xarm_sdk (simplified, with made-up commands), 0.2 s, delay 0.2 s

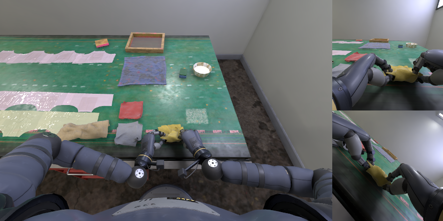R 392 -76 879, 46 18 -87, 80 33 50, 0, tips 15 38 125, 25 50 126, 8 52 126, -10 43 56, -22 42 51. L 393 17 884, 50 -56 -66, -87 -32 -38, 4, tips 15 -37 123, 24 -56 126, 6 -56 124, -10 -41 60, -22 -40 54. Base. Head 0 55. Camera 122 0 1499, 57 0 -82, 0 -100 0
right.set_servo_cartesian([392.4, -76.0, 878.8, 150.3, 0.2, 112.2])
right.set_gripper_position(0)
right.move_thumb(15.1, 38.2, 125.4)
right.move_index(25.5, 49.6, 125.5)
right.move_middle(8.1, 52.0, 126.1)
right.move_ring(-10.0, 43.3, 55.8)
right.move_little(-21.8, 41.8, 50.7)
left.set_servo_cartesian([392.6, 17.3, 884.0, -150.2, -40.3, -90.0])
left.set_gripper_position(32)
left.move_thumb(15.5, -37.1, 123.4)
left.move_index(24.3, -55.6, 125.8)
left.move_middle(6.3, -55.8, 124.5)
left.move_ring(-10.1, -41.2, 60.0)
left.move_little(-21.9, -40.0, 54.3)
base.move(0.0, 0.0, 0.0)
head.move(0.0, 55.0)

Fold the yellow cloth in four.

right.set_servo_cartesian([392.6, -76.0, 878.9, 150.3, 0.2, 112.2])
right.set_gripper_position(1)
right.move_thumb(18.0, 65.1, 114.4)
right.move_index(20.4, 37.6, 120.8)
right.move_middle(5.1, 39.1, 119.1)
right.move_ring(-10.2, 43.6, 55.6)
right.move_little(-21.1, 41.0, 51.4)
left.set_servo_cartesian([392.7, 17.3, 884.1, -150.3, -40.3, -90.0])
left.set_gripper_position(231)
left.move_thumb(14.6, -25.0, 123.9)
left.move_index(24.1, -67.0, 125.0)
left.move_middle(6.3, -66.9, 125.2)
left.move_ring(-10.3, -40.1, 65.8)
left.move_little(-21.2, -39.2, 59.3)
